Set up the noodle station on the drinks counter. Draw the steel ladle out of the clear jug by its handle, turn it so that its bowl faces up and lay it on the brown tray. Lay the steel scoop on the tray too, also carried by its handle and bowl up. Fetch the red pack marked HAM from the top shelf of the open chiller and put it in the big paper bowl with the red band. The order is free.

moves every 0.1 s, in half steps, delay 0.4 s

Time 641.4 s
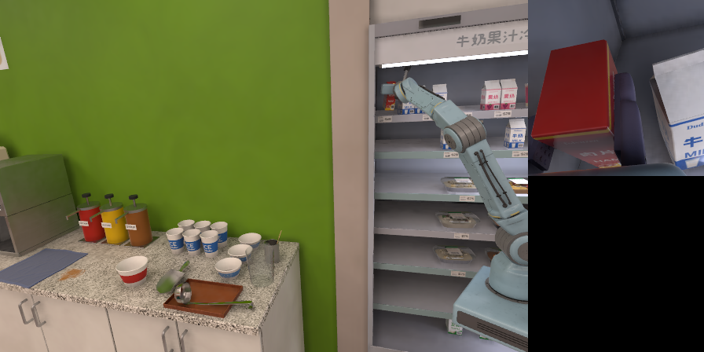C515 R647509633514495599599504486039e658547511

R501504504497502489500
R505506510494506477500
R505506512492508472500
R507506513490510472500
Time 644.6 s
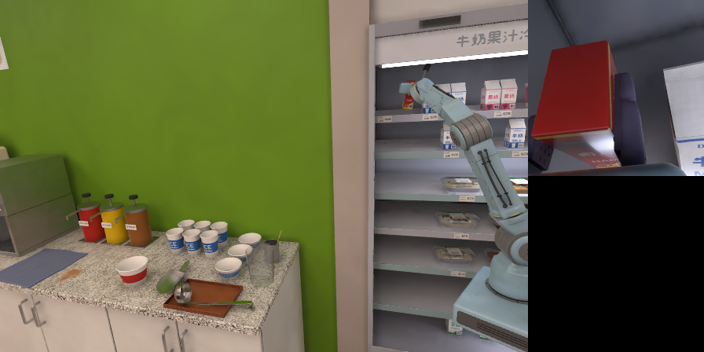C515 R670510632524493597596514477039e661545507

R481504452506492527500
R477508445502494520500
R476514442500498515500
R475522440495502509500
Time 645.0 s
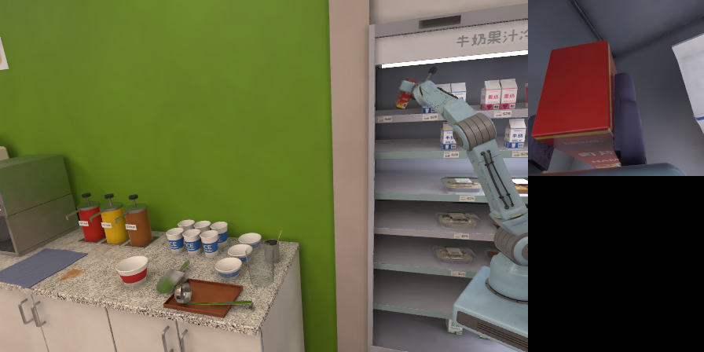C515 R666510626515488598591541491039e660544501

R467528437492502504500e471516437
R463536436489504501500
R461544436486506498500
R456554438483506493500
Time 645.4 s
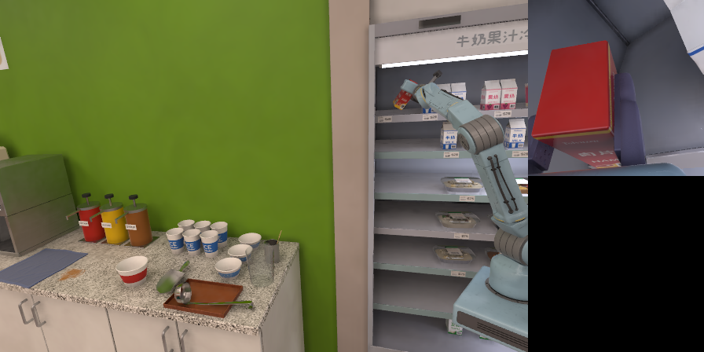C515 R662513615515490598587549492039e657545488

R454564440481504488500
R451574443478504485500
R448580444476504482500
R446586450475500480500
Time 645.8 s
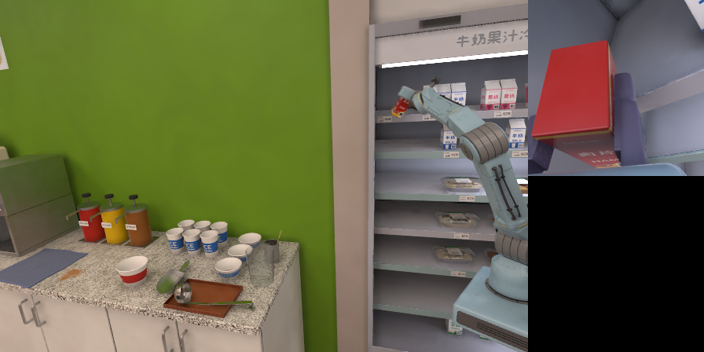C515 R652524599518500598588545484039e651550474

R445590456473498479500
R443592460471496479500
R440592463473492479500e499510475
R437592466474488482500e501506482
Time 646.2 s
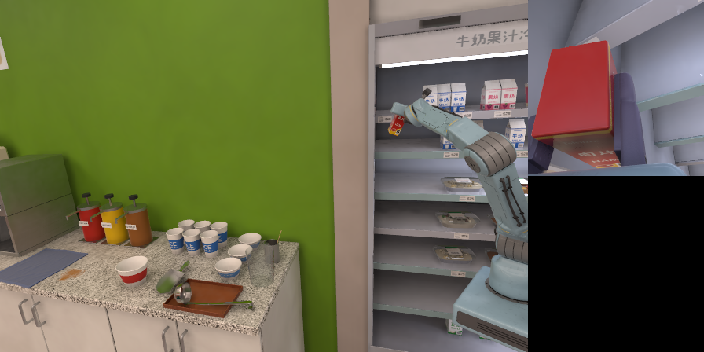C515 R642540589520513597592531477039e647555462

R434590469474484484500e508500488
R433590473475480486500e513494498
R428588476476476489500e515488505
R422586480480470492500e517484514
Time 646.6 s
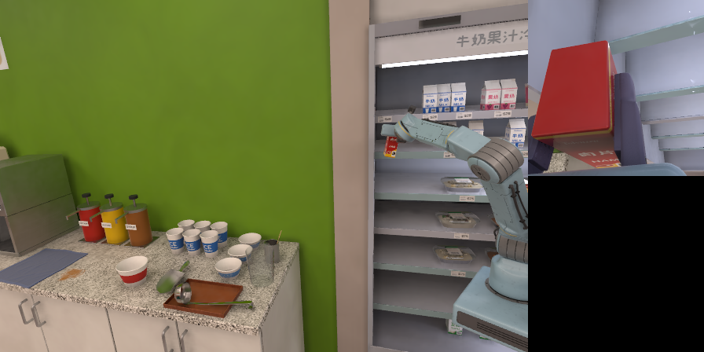C515 R628563579517531594597509479039e647558456

R421578486480468496500e518480524
R421572490483466501500e519476535
R422562495484464504500e520474544
R423552497485462508500
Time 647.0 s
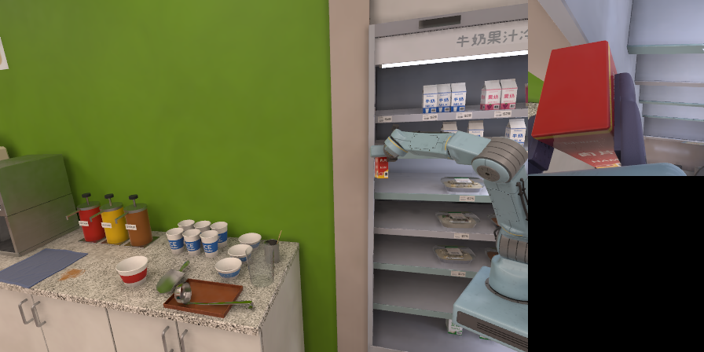C515 R614579575505543590600498495039e649556457

R427542500488464511500
R430534503488466513500
R434526505488468513500
R452514506492474512500
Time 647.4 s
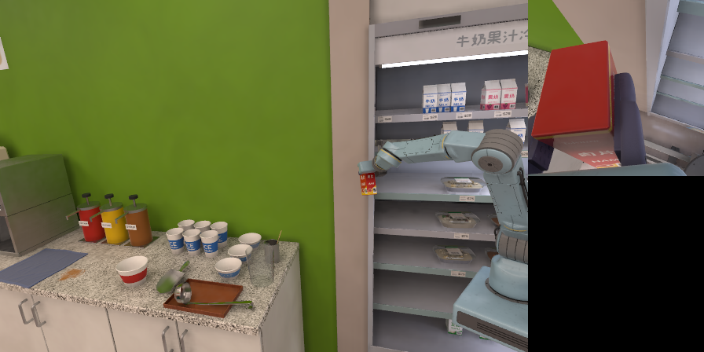C515 R597594573482554582598501521039e653551466

R470506503495482511500
R485502500
R495498503499496502500
R499498502
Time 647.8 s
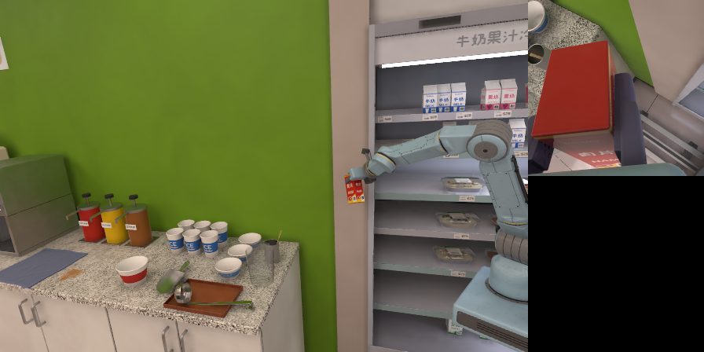C515 R583600574460558571590511542039e656546479

hold
hold
B503502503
B509505507
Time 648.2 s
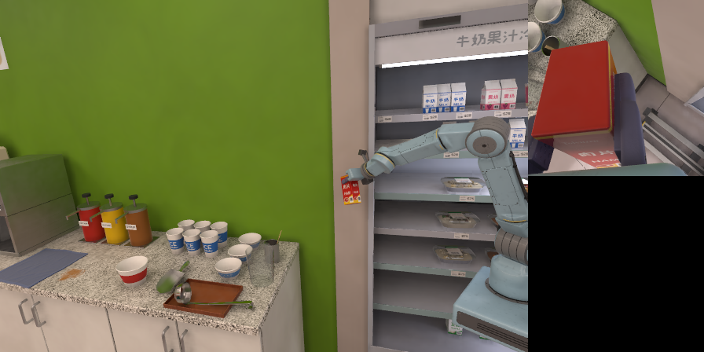C515 R581601574455558569588514546039e658545483

R498500499 B517509512
B523513517
B530516523
B536518527
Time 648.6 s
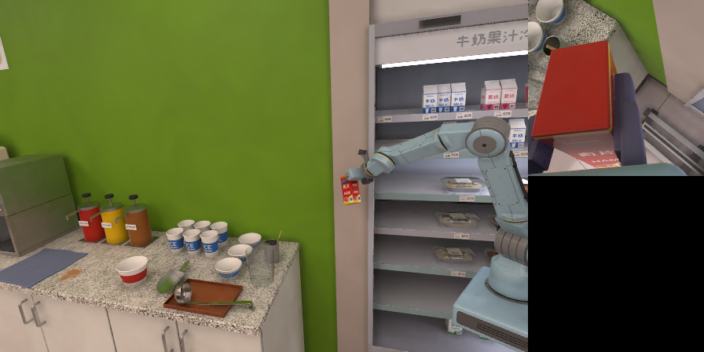C515 R579600573455557568587514547039e656545483

B542520531
B547522535
B552523538
B558523541
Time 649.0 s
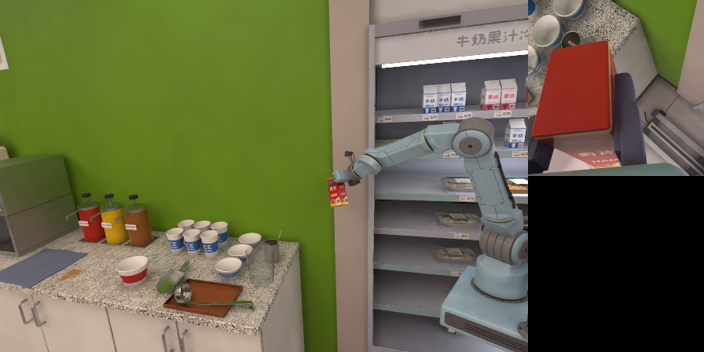C515 R557601569450558565584514553039e643545484

B562522542
B564521544
B566520545
B569518547
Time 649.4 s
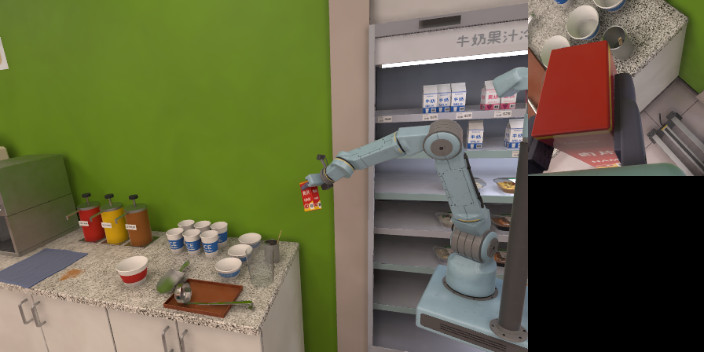C515 R528601561443558559578514561039e620545486

B569515546
B569512545
B566510544
B563508542
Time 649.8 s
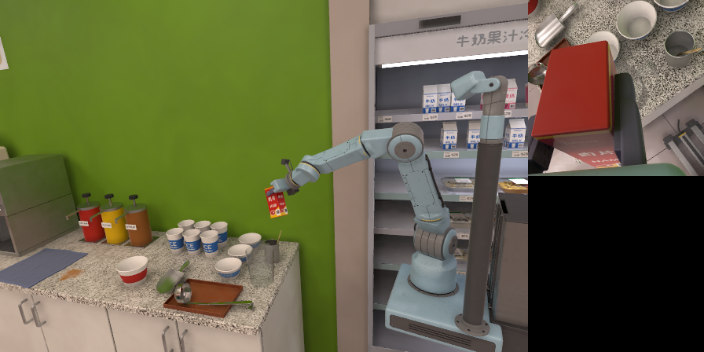C515 R491601551436558551569513571039e593545489

B559504539
B554502536
B549501533
B543500529
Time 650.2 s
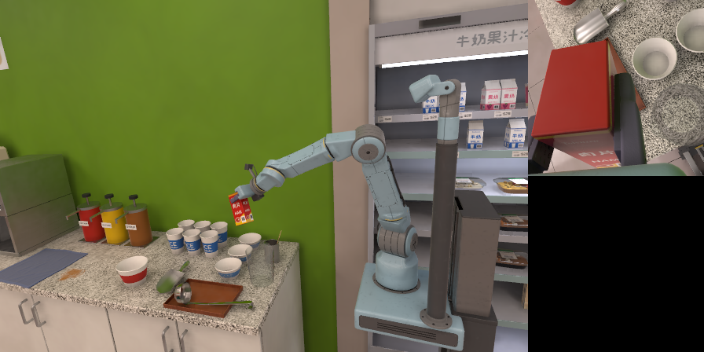C515 R458601540430558542559513580039e567545492

B536499524
B530498520
B522498515
B512499510
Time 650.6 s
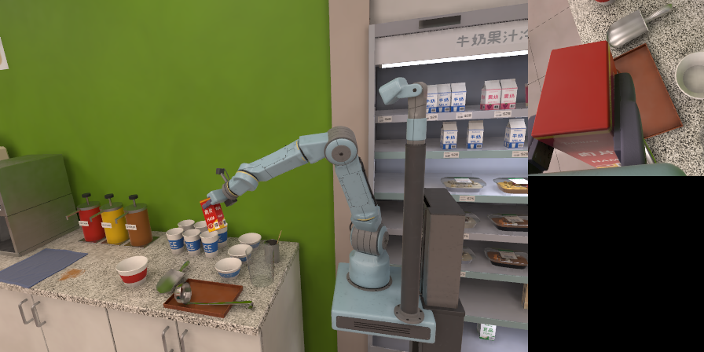C515 R434601530426558534550513586039e549545494

B503500505
hold
hold
hold
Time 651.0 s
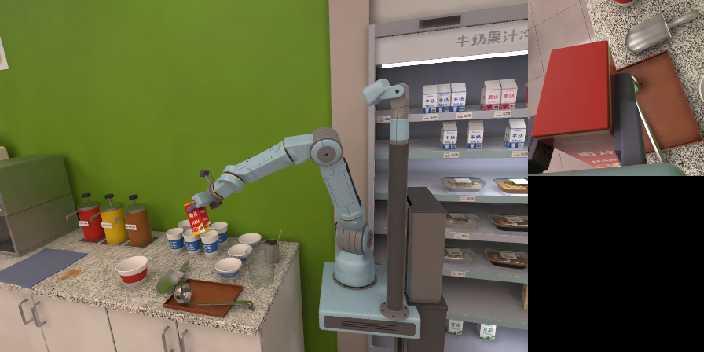C515 R426601527424558531546514588039e541545496

hold
hold
hold
hold
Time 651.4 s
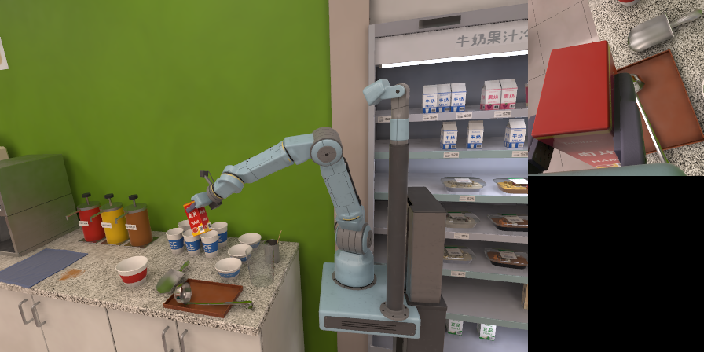C515 R426601526424558531546514588039e541545495

R494498499
R490496500501500502500
R486496498
R482494499502500503500
R477494500502500503500e482504504
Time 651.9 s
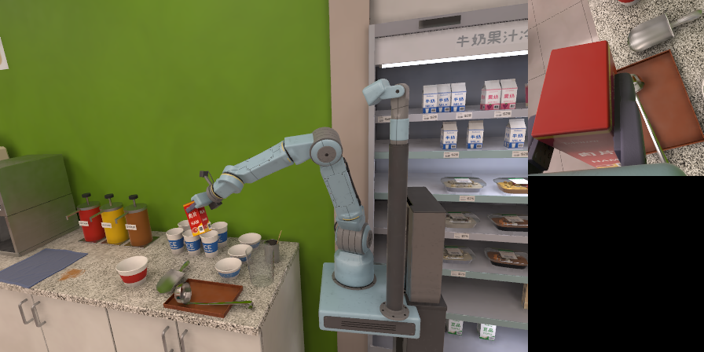C515 R426601526424558531546514588039e541545495

R472494497502500503500e479506506
R467492500502500503500e475508504
R462494500504500505500e470512503
R456496499505500506500e466514501
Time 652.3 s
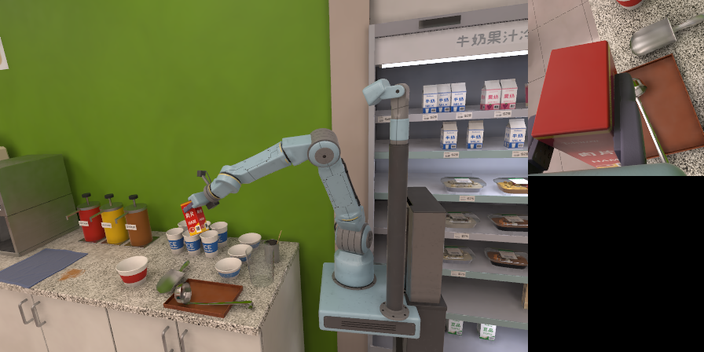C515 R423600526423556532546513588039e538547495

R450498498506500505500e460518501
R445500497506500505500e454522503
R437504501506500508500e447526503
R428508503507500509500e440532504
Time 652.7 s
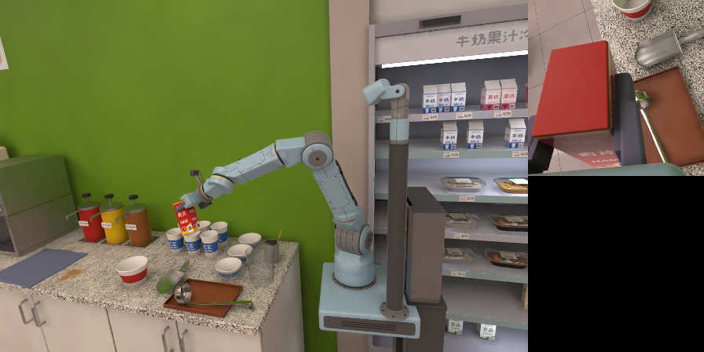C515 R413599526422552533546512588039e531549496

R422514505510498510500e434538506
R421520509510498510500e431544509
R421524513509498511500e430550511
R424528516507498509500e431554513
